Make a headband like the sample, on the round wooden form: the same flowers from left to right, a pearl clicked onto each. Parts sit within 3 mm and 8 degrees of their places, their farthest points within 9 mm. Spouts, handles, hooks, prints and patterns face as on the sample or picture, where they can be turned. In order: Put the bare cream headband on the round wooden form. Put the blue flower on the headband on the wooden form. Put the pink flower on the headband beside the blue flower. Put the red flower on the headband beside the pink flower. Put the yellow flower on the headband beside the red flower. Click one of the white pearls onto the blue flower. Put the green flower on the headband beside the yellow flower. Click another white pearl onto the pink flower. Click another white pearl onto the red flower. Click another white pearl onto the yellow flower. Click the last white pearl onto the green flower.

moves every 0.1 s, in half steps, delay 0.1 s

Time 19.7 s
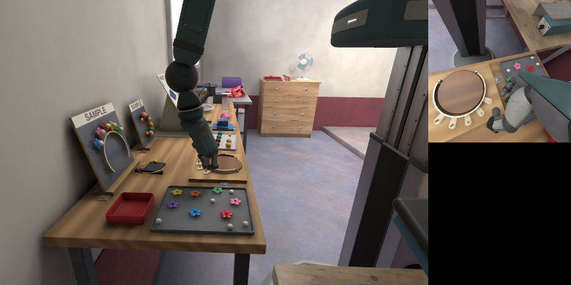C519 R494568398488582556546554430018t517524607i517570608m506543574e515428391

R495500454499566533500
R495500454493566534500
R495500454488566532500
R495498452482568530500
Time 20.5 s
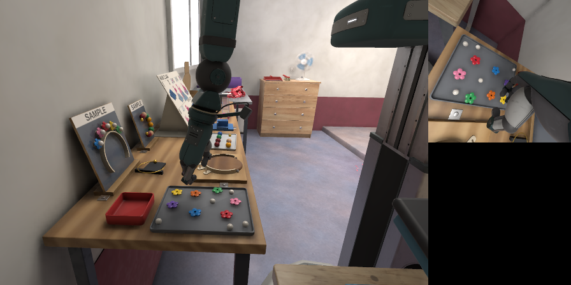C519 R492568378505589546445541427018t517524607i517570608m506543574e518423381

R498500455459562522500
R501502456460554519500
R501504456461546517500
R500514459466534513500
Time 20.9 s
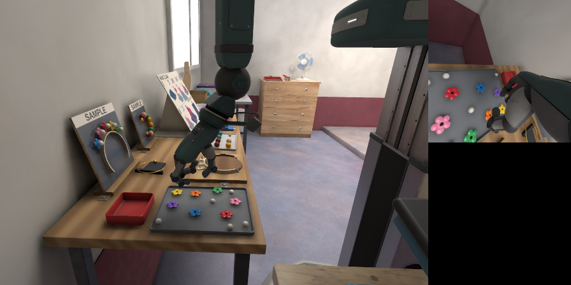C519 R492568368505598517413512453018t517524607i517570608m506543574e519425377

R499526463474524509500
R498532470483514505500
R499530477
R501520487496500502500
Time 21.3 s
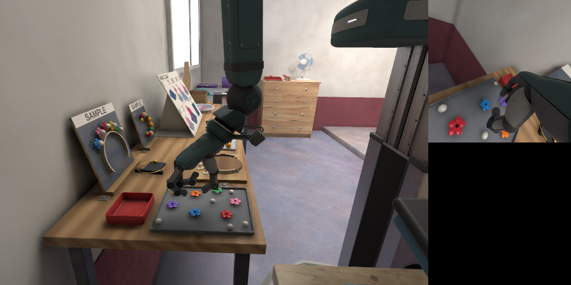C519 R491573359499600497405498470018t517524607i517570608m506543574e518433373

hold
hold
hold
hold
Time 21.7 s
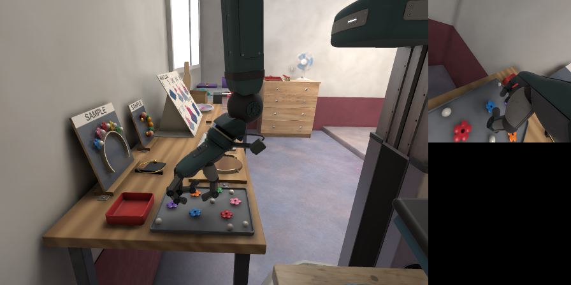C519 R491576358498600496405497470018t517524607i517570608m506543574e518436372

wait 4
R501514497
R501528497
R501534497
R501532497
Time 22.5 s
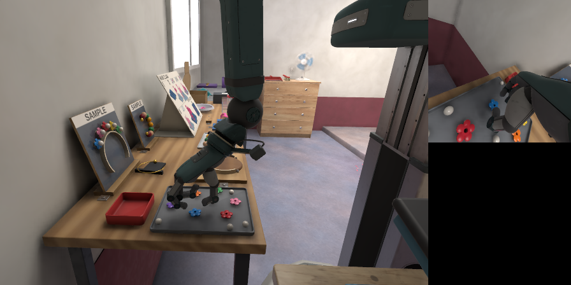C519 R491579357499600496405497470018t517524607i517570608m506543574e518439372

R502522499
R500514500
R500506500
hold
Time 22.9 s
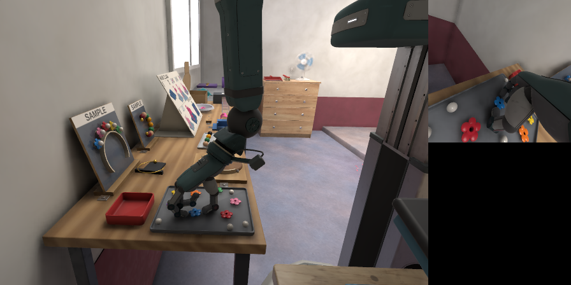C519 R491584357499600496405497469018t517524607i517570608m506543574e518444371

hold
Rt501505500i501495500
hold
Ri500495500
Ri500495500
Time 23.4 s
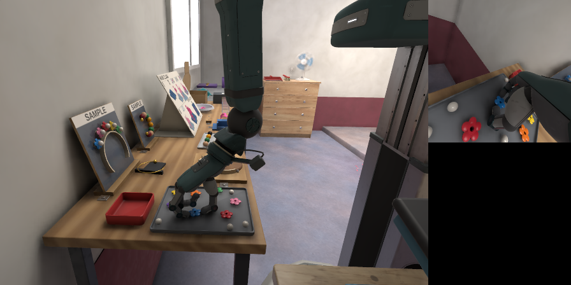C519 R491584357499600496405497469012t518527606i518566608m506543574e518444371

Ri500495500
Rt499498499i500499499
Rm500500499
Rm500500498
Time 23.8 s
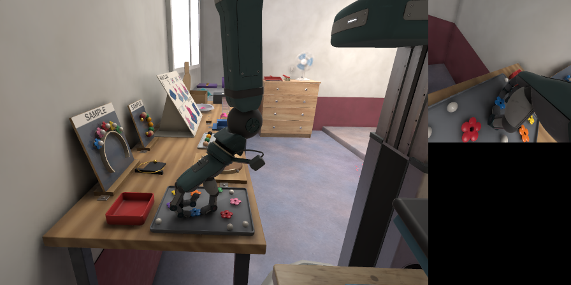C519 R491584357499600496405497469011t517527606i518563608m506543574e518444371

Rt500502500i500497500m500500497
hold
hold
R500490500
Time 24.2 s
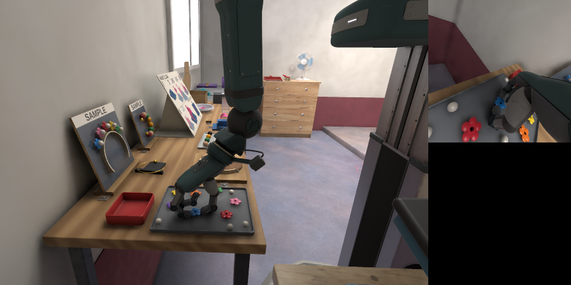C519 R491584357499600496405497469010t517528606i518562608m507543571e518444371

R501476502i500498499
R501458508
R501446522502502499500
R503458553510500498500
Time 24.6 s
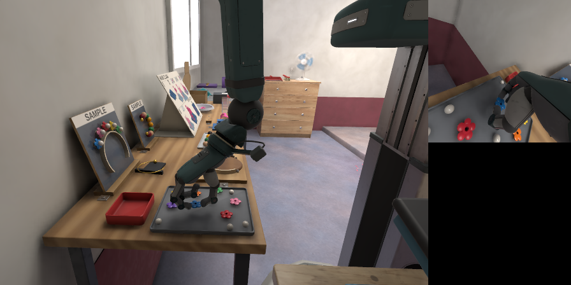C519 R492578358498600496405497470009t517528606i518561608m507543571e518439372

R506478580517496499500t500501500
R507494586523490499500t501504500i501496500m500500504
R507500582526484500500t501505500
R508500584526484500500i500496500
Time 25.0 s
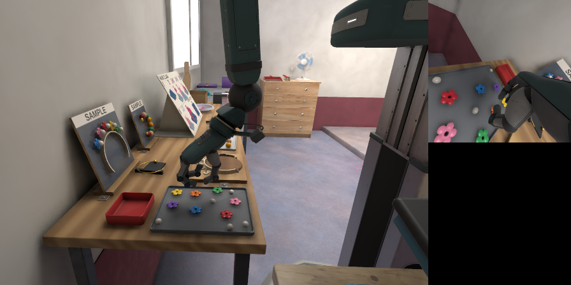C519 R493573374499600509406502465005t517530606i518559607m507543572e516432380

R507500591524488500500t500504500i500496500
R507502595515500500500t500503500i500496500
R505502567506506499500t500503500i501495500
Rt500503500
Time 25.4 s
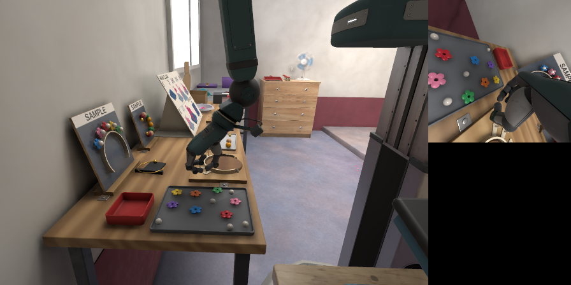C519 R495574392498597523408507462000t518535606i519554608m507543574e514431393

Rt500503500i500497500
R500500500500500500500t500504500
R500500500t500504500
Rt500504500
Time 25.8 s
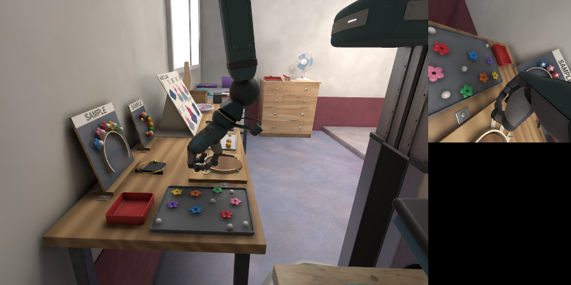C519 R495573394499597523408508463000t518538607i519551608m507543574e514431395

Rt500502500
Rt500501499i500498499m500500499
Rm500500498
Rm500500497
hold
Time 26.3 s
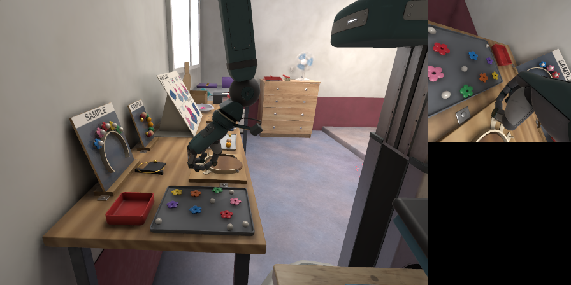C519 R495574393499597523408508463000t518539607i519551608m507543573e514431395

Rm500500498
hold
R500500489500496500500t500500499i500501499
R498502470500492500500t500494501i499509500m499500501
R496502450494498501500t499488500i498516500m499500502
R494502435485508500500t500487500i498517500
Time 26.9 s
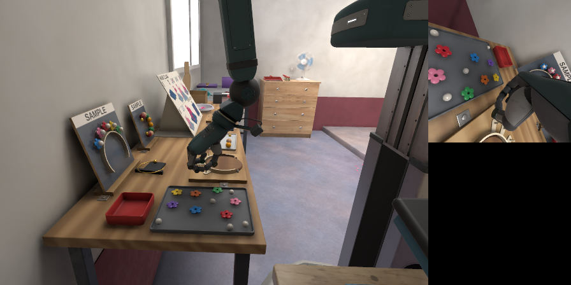C519 R495574391498597523409508460000t517538606i519553607m507543571e514431393

R495504433478514501500t500490501m500500502
R496504436475518502500t500494501m500500502
R495504433476516504500t500497500
R494504422479508502500
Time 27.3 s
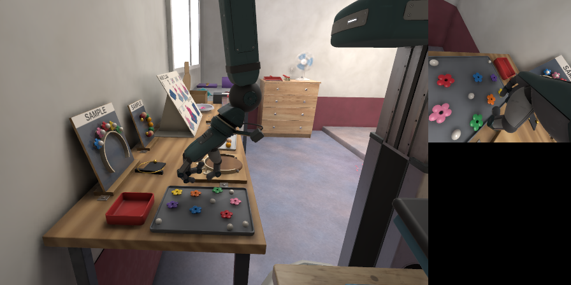C519 R493574377499600510405502467016t517525607i517570608m506543574e515433384

R495504424487498501500
R494502437494492501500
R498502460
R501500482498496501500
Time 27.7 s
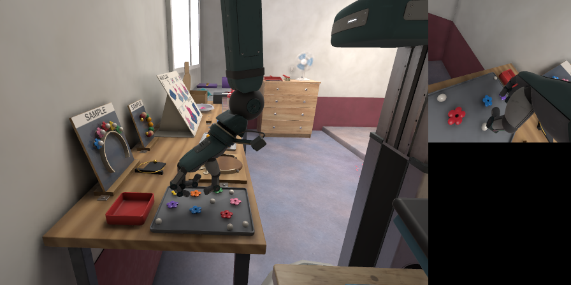C519 R492575362498600500405498468018t517524607i517570608m506543574e518435375

R502500495
hold
hold
hold
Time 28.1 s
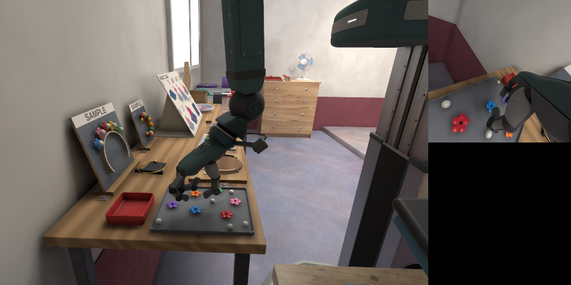C519 R492575360497600499406497467018t517524607i517570608m506543574e518435373

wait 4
R498514501
R497528499
R499536498
R499534498
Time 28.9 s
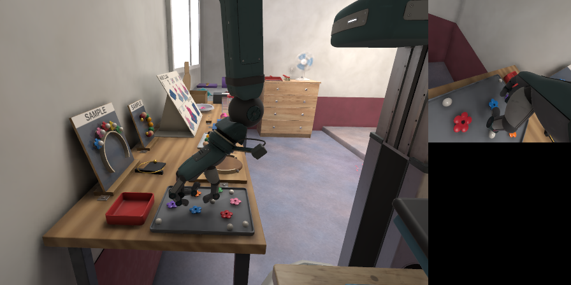C519 R492579360497600499406497467018t517524607i517570608m506543574e518438373

R500524500
R500516500
hold
hold
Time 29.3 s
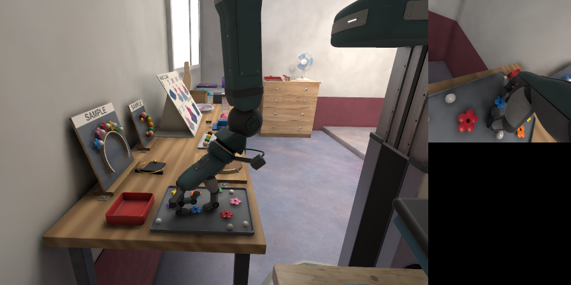C519 R491584359497600499406497467018t517524606i517570608m506543574e517444373

hold
Rt500505500i500495500
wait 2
Ri500495500
hold
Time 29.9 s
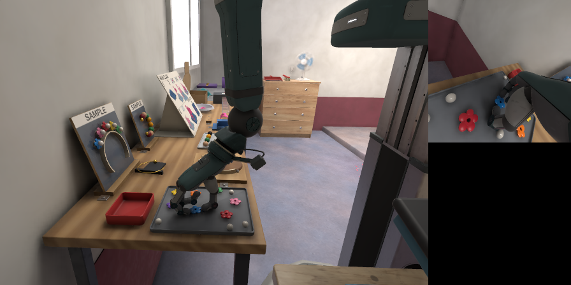C519 R492584359497600499406497467012t517527606i517566608m506543574e517444373

Rt501502500i501495500
Rt500499499i500499499m500500499
Rm500500498
hold
